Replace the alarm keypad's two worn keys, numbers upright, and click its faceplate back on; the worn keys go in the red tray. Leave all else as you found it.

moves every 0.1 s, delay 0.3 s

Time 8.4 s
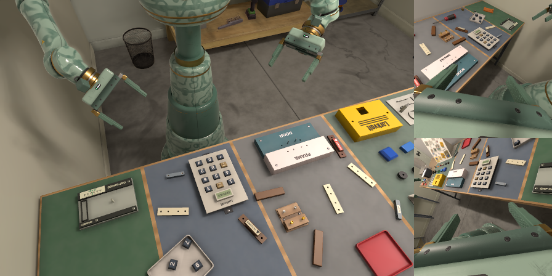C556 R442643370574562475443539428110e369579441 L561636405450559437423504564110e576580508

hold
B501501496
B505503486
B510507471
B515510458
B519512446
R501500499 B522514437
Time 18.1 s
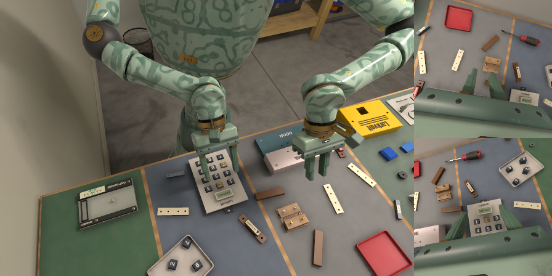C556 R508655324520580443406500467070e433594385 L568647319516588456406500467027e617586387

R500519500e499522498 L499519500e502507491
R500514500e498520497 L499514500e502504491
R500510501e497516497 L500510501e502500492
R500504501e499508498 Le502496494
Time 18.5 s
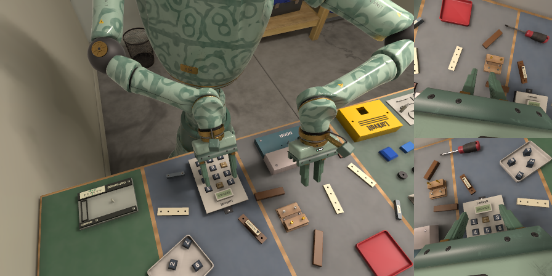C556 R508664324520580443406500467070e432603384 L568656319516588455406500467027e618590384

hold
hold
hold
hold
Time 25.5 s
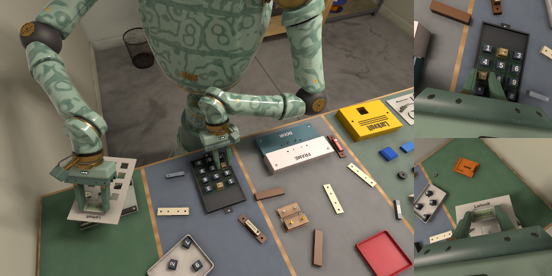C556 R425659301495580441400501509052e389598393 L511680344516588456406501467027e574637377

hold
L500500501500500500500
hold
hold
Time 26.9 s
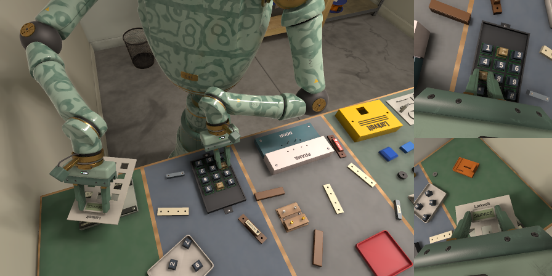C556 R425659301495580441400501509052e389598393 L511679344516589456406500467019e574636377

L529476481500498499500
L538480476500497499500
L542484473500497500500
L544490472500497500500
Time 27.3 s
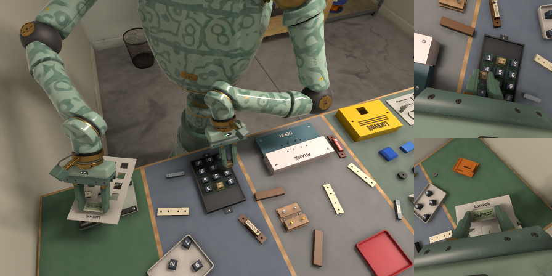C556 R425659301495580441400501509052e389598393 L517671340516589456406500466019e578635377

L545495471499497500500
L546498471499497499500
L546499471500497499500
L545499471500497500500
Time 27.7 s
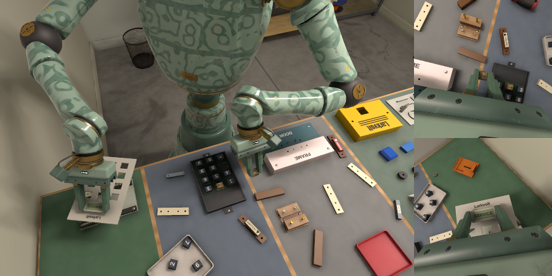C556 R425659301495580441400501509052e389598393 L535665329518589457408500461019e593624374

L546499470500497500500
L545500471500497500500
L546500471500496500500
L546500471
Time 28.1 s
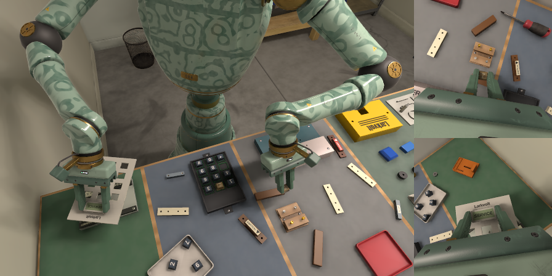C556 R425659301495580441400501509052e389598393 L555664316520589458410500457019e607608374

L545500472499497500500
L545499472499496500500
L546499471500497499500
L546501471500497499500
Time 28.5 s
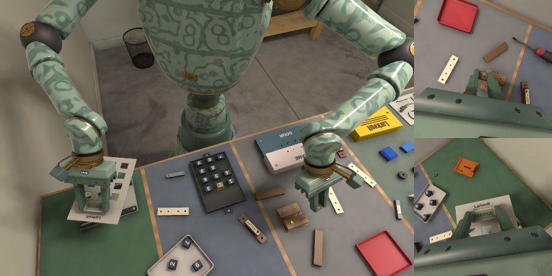C556 R425659301495580441400501509052e389598393 L576665304522589459412500453019e613596374

L545503471499497500500
L545509472499497500500
L543515473500497499500
L539521475500497499500
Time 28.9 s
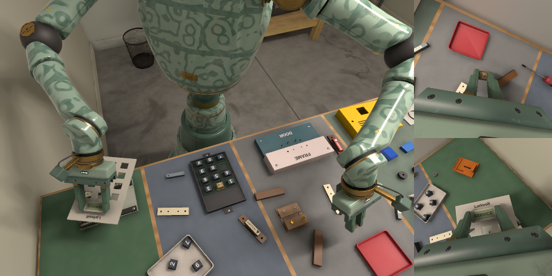C556 R425659301495580441400501509052e389598393 L596665291524589461414500448019e615592374

R500499500 L533525479499497499500
L522527486
L512525493
L504517498
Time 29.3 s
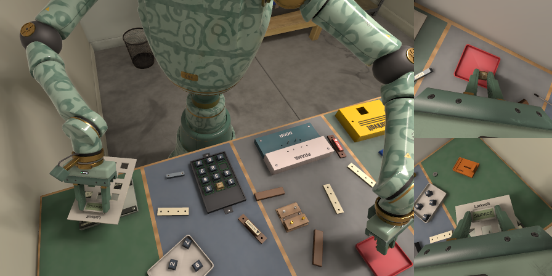C556 R425659301495580441400501509052e389598393 L614672280525589462417500445019e610599370

L499510500
hold
L499503501
L499503501
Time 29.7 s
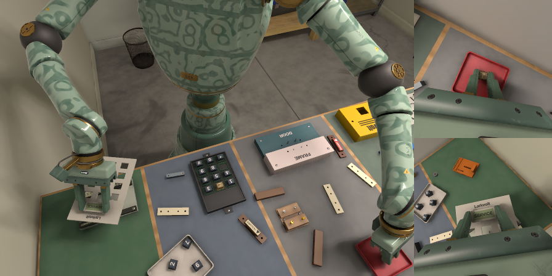C556 R426658301495580441400501509052e389598393 L619681277527588461417500444019e603606366

hold
hold
L499502501
L500502500501500500510
L500501500501500500508
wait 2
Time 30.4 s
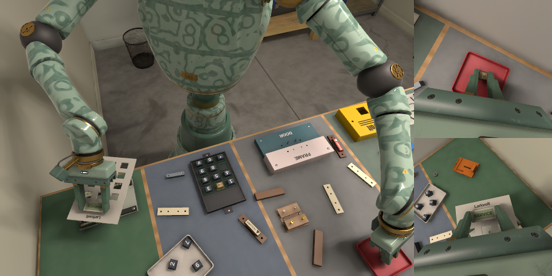C556 R425658301495580441400501509052e389598393 L619681277527588461417500444019e603606366

hold
L498494501
L495488503
L487479508499501500500
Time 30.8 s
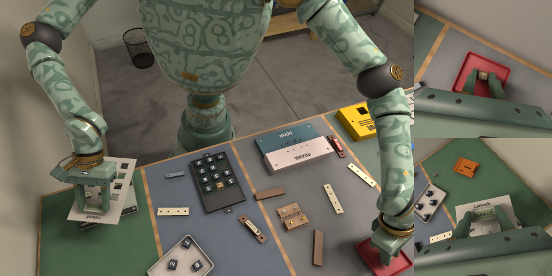C556 R426659301495580441400501509052e389598393 L619681277527588462417500444027e602606366

L476472513
L466471517499502500500
L459475521500503500500
L455482523500503500500
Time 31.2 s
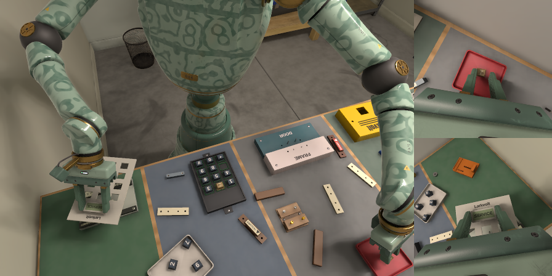C556 R425659301495580441400501509052e389598393 L616677278527588461417500444027e606603368

L453489525499503500500
L452494525499503500500
L452498525499503501500e497511503
L451499525499504500500e494516502
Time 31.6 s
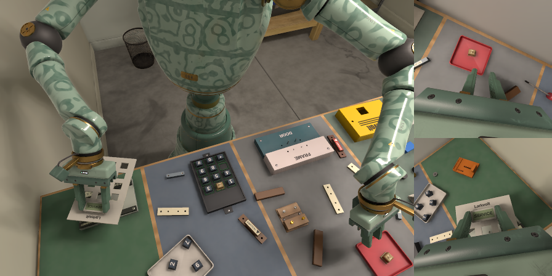C556 R425659301495580441400501509052e389598393 L600666286526587459415500447027e613595373

L452500525499503500500
L451500525499503500500
L451500525499503500500
L452500525499503500500
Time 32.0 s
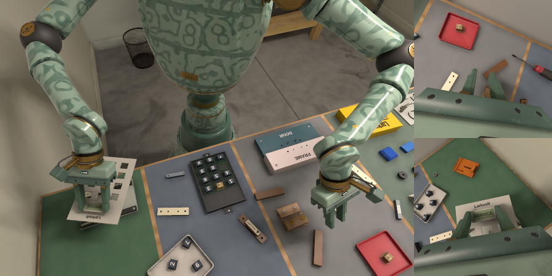C556 R425658301495580441400501509052e389598393 L579664297524586456413500452027e612598374

L453499525499503500500
L453499524499503499500
L451500525499503499500
L452500525498503499500
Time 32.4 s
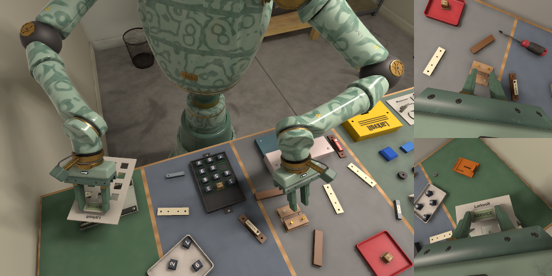C556 R425659301495580441400501509052e389598393 L558664307523585453410499456027e606609373

L453500525499503499500
L453502524499503500500
L453505524499503500500
L454508524498503499500
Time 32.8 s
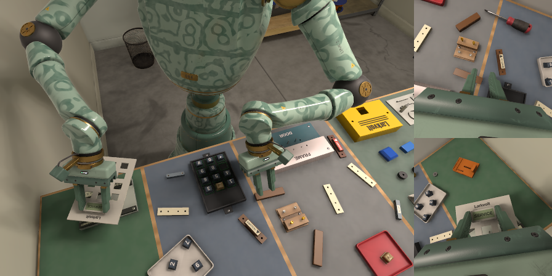C556 R425659301495580441400501509052e389598393 L536664317522584450408500460027e592622372

L457511523498503499500
L467510518
L478507512500502500500
L490504506
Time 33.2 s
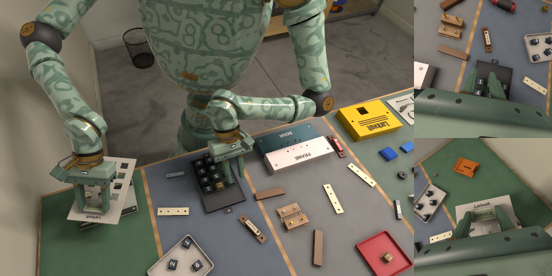C556 R425658301495580441400501509052e389598393 L516666327520583447407500464027e574635374

hold
hold
hold
L502502497
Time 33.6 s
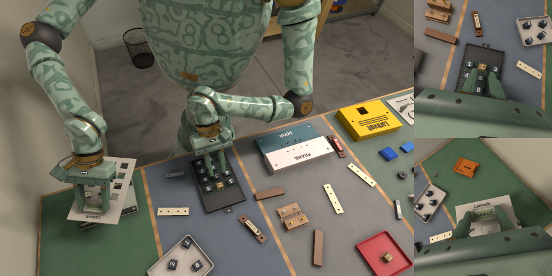C556 R425658301495580441400501509052e389598393 L505670333519582446406501467027e565639376

L503506492
L505511488
L505515485
L505515488499500500500
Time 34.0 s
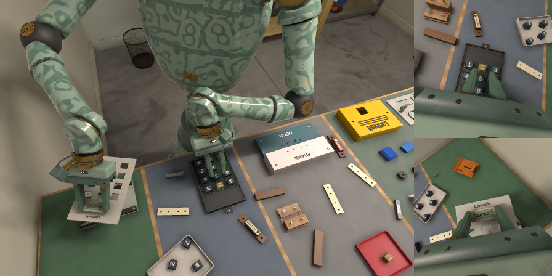C556 R425658301495580441400501509052e389598393 L506671332519582446406500467027e565638376

L503513493
L501509498
L500506500
hold
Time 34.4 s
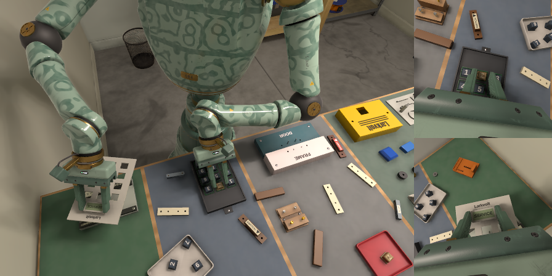C556 R425659301495580441400501509052e389598393 L508677326520582446406500467027e568635371

hold
L500499501500500500485
hold
hold
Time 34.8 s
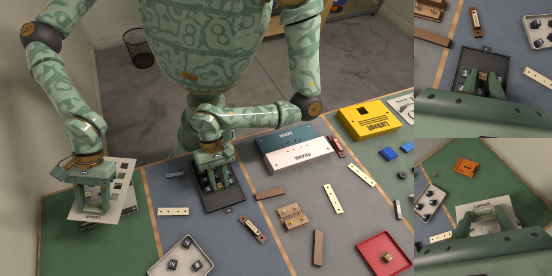C556 R425658301495580441400501509052e389598393 L508679326520582445406500467027e569635371

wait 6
L500499501
hold
hold
L500497501
L500494501
L503487499500499500500
L507480497
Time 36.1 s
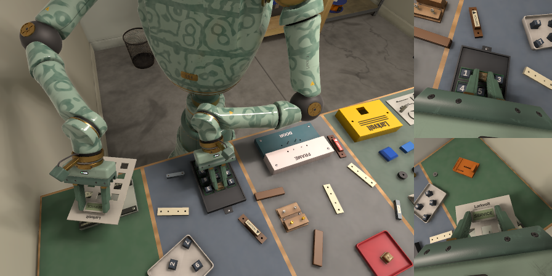C556 R425659301495580441400501509052e389598393 L508679326520582445406500467019e569635371

L519477493500498500500
L531477487501498500500
L540480482501497500500
L544484480500497500500
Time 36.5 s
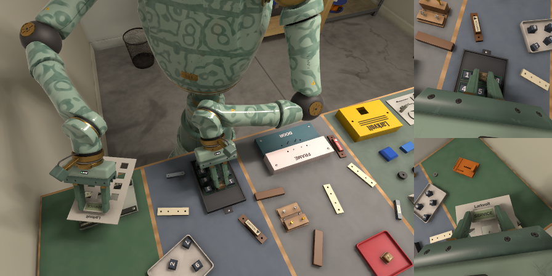C556 R425658301495580441400501509052e389598393 L509674325520582446406500466019e569635371

L547490479500497500500
L549494479500496500500
L549497478500496500500
L548499479500497499500
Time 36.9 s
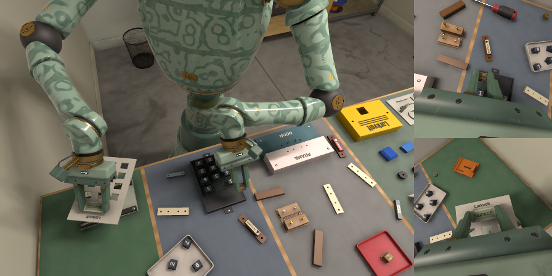C556 R426659301495580441400501509052e389598393 L525665318521582447407500463019e583628370

L549500478500497499500
L549500478500496500500
L549500479500496500500
L548499479500497500500
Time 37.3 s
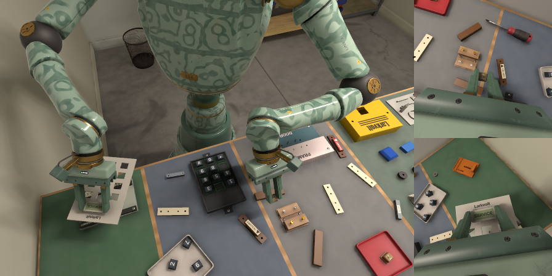C556 R425659301495580441400501509052e389598393 L547664309524582449409500458019e599615370

L548499479500497500500
L548500479499496500500
L549501479499496499500
L549503479500497499500
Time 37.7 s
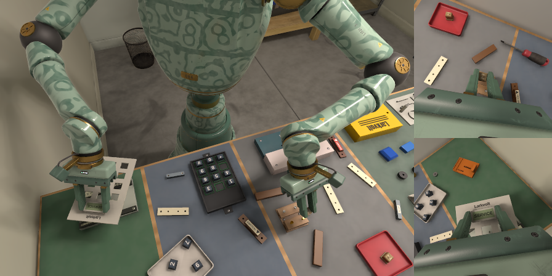C556 R425658301495580441400501509052e389598393 L568664300527582450412500453019e609603372

L548508479500497500500
L545514480499497500500
L542520482499497500500
L536524485500497499500
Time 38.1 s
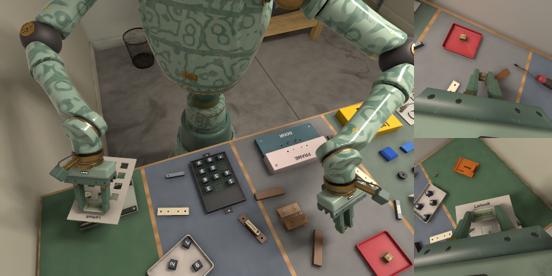C556 R425658301495580441400501509052e389598393 L590665291530582452415500448019e613595373

L523525491
L511523496
L504516499
L500509500
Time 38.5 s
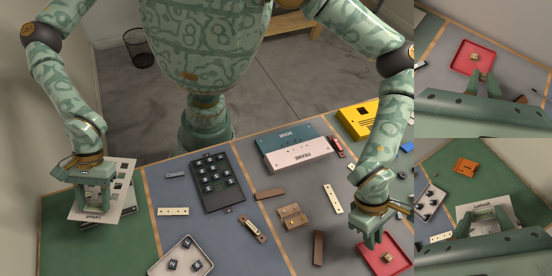C556 R426658301495580441400501509052e389598393 L608673283532582453417500444019e611598372

L499504501
hold
hold
L500501500500500501510
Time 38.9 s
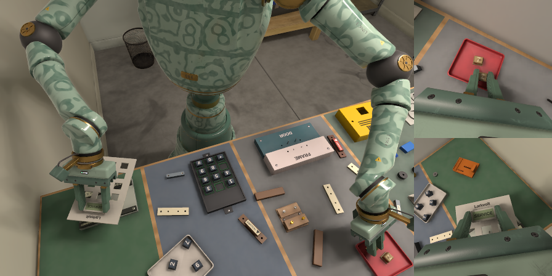C556 R425658301495580441400501509052e389598393 L611680282533582453417500444019e608603371

L500501500500500501508
hold
hold
L499495501
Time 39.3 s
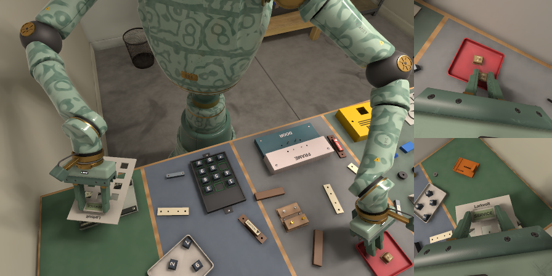C556 R425658301495580441400501509052e389598393 L611681282532582453417500444029e608603371

L497490501
L489482501501502500500
L477474502502506500500
L464470503503509500500
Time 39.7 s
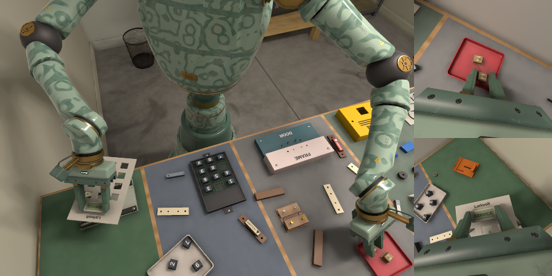C556 R425659301495580441400501509052e389598393 L611680282532582453417499444027e608603371

L454473504503511501500
L448480505503513501495
L445487505503514501500
L442493505503515502500
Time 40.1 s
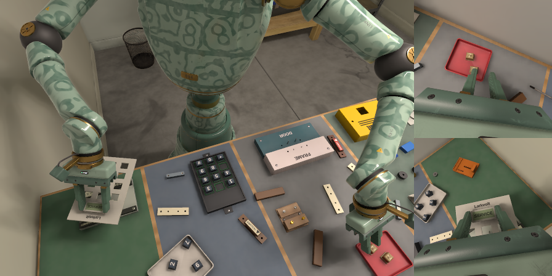C556 R426658301495580441400501509052e389598393 L602670282528583452413501450027e611597371

L442497505502515502500
L441499506501515501500
L442500506501515501500
L441500505501515502500
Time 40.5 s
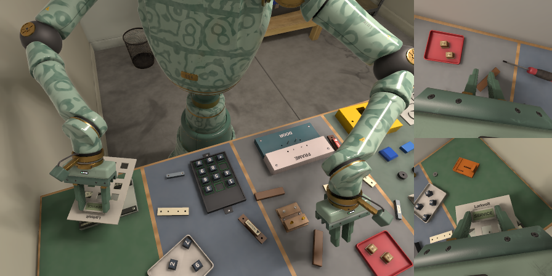C556 R425659301495580441400501509052e389598393 L579664284517586451405501469022e609599369

L442499505500515502500
L443499506499515501500
L442499506499515501500
L442500505499514501500
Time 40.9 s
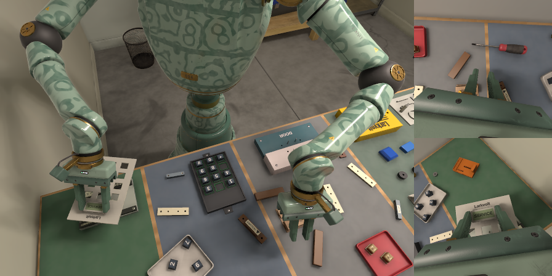C556 R425658301495580441400501509052e389598393 L553664286504587450400500491022e601606364

L442500505498514501500
L442501505498515501500
L443503506497515501500e468515493
L444507506497514502500e467515495
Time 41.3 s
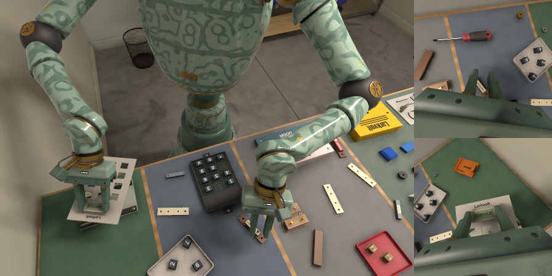C556 R425658301495580441400501509052e389598393 L528664287493586450401499513022e590613359

L446511506496514502500e467513496
L454513505496512501500e471510497
L467511503497508501500e478507499
L482507502499505501500
